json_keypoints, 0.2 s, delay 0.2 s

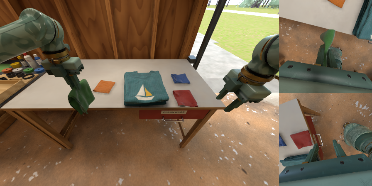R 438 -336 1013, 10 1 -100, -100 0 -10, 48. L 506 271 1041, 0 0 -100, 1 -100 0, 12. Base. Head 0 43. Camera 178 -1 1307, 73 0 -68, 0 -100 0
{"right": {"points": [426.8, -336.9, 1132.9, 472.0, -336.0, 1016.7, 404.4, -336.1, 1010.2]}, "left": {"points": [505.8, 271.1, 1160.9, 506.4, 255.1, 1040.9, 506.2, 286.9, 1040.9]}, "base": [0.0, 0.0, 0.000], "head": [-0.001, 0.748]}

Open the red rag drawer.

{"right": {"points": [427.4, -336.1, 1132.8, 472.6, -335.4, 1016.6, 405.0, -335.4, 1010.2]}, "left": {"points": [506.3, 271.6, 1160.6, 506.8, 258.0, 1040.6, 506.6, 284.8, 1040.6]}, "base": [-32.0, -54.5, 0.000]}
